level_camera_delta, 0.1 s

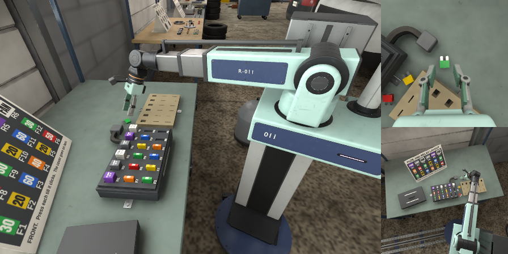R -278 476 729, -34 91 -25, -58 0 81, 40. Base. Camera 537, 0 62 79, 100 0 0

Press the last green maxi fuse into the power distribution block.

R500504500 B500500500
